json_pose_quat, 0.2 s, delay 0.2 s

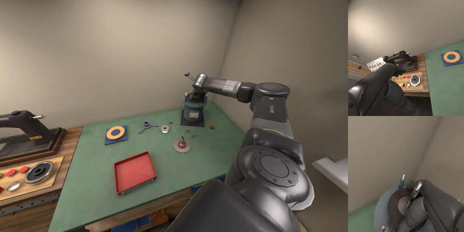R 484 -677 202, 39 -1 -92, 9 -99 5, 96, tips 16 -18 120, 21 104 125, 4 100 125, -12 97 121, -27 96 107. L 531 145 418, 0 0 -100, -100 0 0, 96, tips 15 12 123, 21 -106 124, 4 -106 125, -13 -107 122, -28 -104 102. Base. Head -44 40. Camera 58 -61 650, 54 -53 -65, -69 -72 1
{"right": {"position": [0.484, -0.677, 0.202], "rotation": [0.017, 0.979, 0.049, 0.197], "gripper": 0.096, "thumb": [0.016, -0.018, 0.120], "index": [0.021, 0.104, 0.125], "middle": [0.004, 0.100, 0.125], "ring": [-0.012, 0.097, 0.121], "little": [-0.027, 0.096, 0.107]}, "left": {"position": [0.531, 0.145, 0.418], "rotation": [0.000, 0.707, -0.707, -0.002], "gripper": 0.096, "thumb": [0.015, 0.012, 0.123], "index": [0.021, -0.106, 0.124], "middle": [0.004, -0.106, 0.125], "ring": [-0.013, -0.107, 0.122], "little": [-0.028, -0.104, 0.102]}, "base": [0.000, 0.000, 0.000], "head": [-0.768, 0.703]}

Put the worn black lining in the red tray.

{"right": {"position": [0.483, -0.678, 0.256], "rotation": [0.017, 0.979, 0.048, 0.199], "gripper": 0.090, "thumb": [0.014, -0.015, 0.120], "index": [0.021, 0.102, 0.125], "middle": [0.004, 0.098, 0.126], "ring": [-0.013, 0.098, 0.122], "little": [-0.028, 0.098, 0.106]}, "left": {"position": [0.530, 0.146, 0.418]}, "base": [0.000, 0.000, -0.001]}
